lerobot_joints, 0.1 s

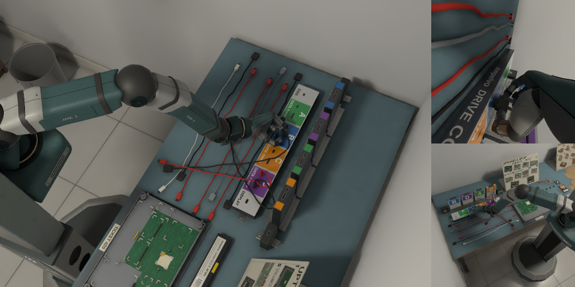R joints 54 80 77 -44 -67, 466 -596 49, -6 -85 -52, 99 -11 6, 8, tips 15 30 107, 20 62 109, 6 45 62. Torso joints 768. Base. Camera -230 -755 1431, 39 23 -89, 38 -92 -7
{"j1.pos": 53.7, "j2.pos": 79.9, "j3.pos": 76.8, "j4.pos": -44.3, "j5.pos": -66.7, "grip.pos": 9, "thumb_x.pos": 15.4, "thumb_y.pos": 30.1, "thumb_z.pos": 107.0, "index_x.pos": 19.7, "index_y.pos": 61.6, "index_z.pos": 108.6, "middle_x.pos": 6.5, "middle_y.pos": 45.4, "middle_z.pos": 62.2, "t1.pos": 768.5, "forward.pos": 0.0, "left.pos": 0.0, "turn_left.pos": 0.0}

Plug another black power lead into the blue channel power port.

{"j1.pos": 53.9, "j2.pos": 81.1, "j3.pos": 76.8, "j4.pos": -47.9, "j5.pos": -64.2, "grip.pos": 0, "thumb_x.pos": 19.3, "thumb_y.pos": 43.1, "thumb_z.pos": 101.1, "index_x.pos": 20.7, "index_y.pos": 48.0, "index_z.pos": 101.6, "middle_x.pos": 6.5, "middle_y.pos": 45.4, "middle_z.pos": 62.3, "t1.pos": 768.3, "forward.pos": 0.2, "left.pos": 0.0, "turn_left.pos": 0.0}
